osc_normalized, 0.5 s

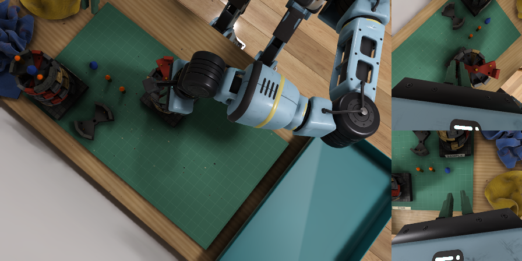R 482 -289 161, 42 8 -90, 20 -98 0, 18. L 551 34 199, 25 -37 -90, -83 -56 0, 7. Base. Camera 689 250 1080, -14 -12 -98, -63 77 -1

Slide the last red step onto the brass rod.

[0.000, 0.000, 0.000, 0.000, 0.000, 0.000, 0.67, 0.001, 0.001, -0.068, -0.008, -0.002, 0.003, 1.00, 0.000, 0.000, 0.000]
